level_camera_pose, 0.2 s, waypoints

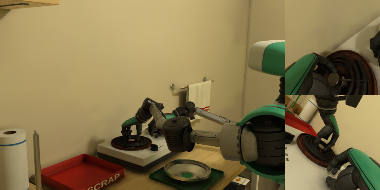R 64 466 1448, -47 88 -10, -86 -48 -19, 10, tips 15 35 124, 24 60 125, 6 61 125, -10 40 66, -22 39 60. L -45 469 1369, -6 100 6, 79 9 -61, 30, tips 15 -25 125, 24 -69 126, 7 -71 125, -10 -41 66, -21 -39 60. Base. Camera 556, 0 18 98, 100 -1 0
R516616612453588490414452481010t500500500i500500500m500500500r500500500l500500500 L489617592494600506579509439030t500500500i500500500m500500500r500500500l500500500 B500500500

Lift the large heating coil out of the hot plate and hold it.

R516618612453588490414452481014t501496501i500500499m500499500 L489618592494600506579508439014t501490498i499506499m500505499r500500499l499500500
